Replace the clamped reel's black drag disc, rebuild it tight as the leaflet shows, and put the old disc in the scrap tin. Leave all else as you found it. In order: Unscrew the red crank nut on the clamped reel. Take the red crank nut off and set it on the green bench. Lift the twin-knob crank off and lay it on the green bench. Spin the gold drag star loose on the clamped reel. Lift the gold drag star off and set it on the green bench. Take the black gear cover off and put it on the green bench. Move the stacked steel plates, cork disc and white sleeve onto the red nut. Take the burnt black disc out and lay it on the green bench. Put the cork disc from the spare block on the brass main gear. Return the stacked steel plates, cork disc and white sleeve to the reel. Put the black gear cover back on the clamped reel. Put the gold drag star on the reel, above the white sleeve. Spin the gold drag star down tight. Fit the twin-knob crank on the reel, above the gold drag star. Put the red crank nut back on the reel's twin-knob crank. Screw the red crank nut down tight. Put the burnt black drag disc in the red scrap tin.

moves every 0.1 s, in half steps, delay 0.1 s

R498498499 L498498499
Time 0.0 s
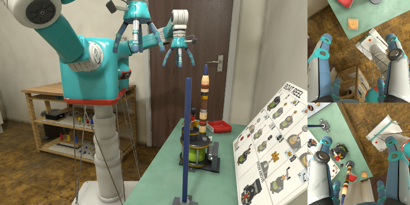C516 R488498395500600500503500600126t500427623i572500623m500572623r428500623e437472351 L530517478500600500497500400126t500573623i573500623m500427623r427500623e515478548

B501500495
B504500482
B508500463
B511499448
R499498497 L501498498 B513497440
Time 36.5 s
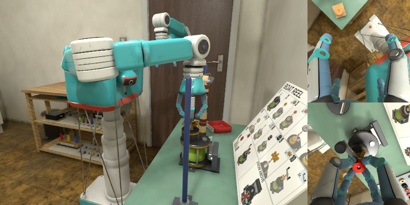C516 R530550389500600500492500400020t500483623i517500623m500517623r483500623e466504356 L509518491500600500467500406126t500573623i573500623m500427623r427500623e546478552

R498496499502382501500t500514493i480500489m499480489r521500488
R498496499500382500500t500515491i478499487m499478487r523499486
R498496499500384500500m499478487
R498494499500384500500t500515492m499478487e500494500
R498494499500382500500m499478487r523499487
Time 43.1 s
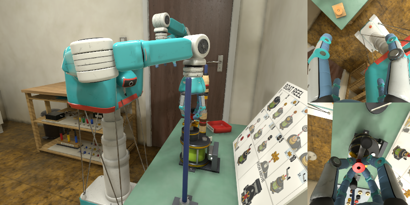C516 R530550389500600500568500427020t500484622i516500622m500517622r483500622e466505356 L509518491500600500467500406126t500573623i573500623m500427623r427500623e546479552

R500494500500388500500
R499494502500388500500
R497494501499386502500
R498494499499412502500
R500496500500458500500
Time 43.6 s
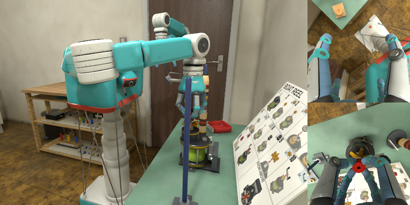C516 R529549389500600500597500525020t500484622i516500622m500517622r483500622e466505356 L509517491500600500467500406126t500573623i573500623m500427623r427500623e546479552

hold
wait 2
Rr520500489
R499494502
R500492500
R497482501
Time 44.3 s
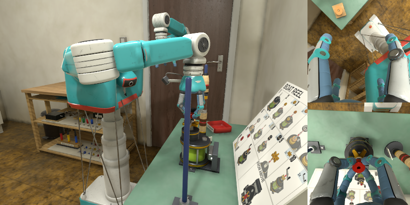C516 R529549389500600500591500542020t500484622i516500622m500517622r483500622e466505356 L509517491500600500467500406126t500573623i573500623m500427623r427500623e546479552

R497464501
R477460511500506500500
R443476527500514500500
R427504539500520500500
R432536548502524501500
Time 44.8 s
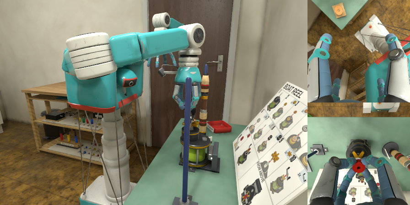C516 R524542392500600500593500537020t500484622i516500622m500517622r483500622e463502355 L509518491500600500467500406126t500573623i573500623m500427623r427500623e546479552

R446558554502524501500e488518492
R461570555500522500500
R476576555500522500500
R488584554501524498500
R504586544501524498500
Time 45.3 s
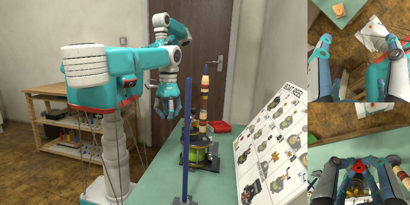C516 R511559406500600500599500516020t500484622i516500622m500517622r483500622e462509354 L509517491500600500467500406126t500573623i573500623m500427623r427500623e546479552

R522586532500524500500
R535580521500522500500
R539572511500516500500
R527556504500510500500
R513540501
